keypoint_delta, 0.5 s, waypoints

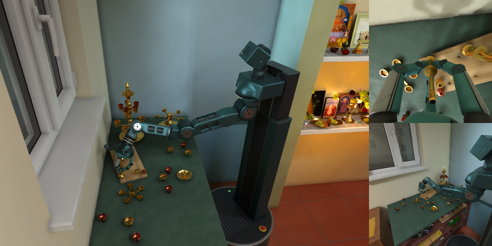R -307 943 1084, -22 97 -6, 44 16 89, 12, tips 0 -15 151, 12 7 152, -13 7 152. Base. Camera 1019, 2 51 86, 100 -3 0

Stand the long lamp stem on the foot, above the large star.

R502485510506502510496498490t500510495i484491490m515491491 B500500500
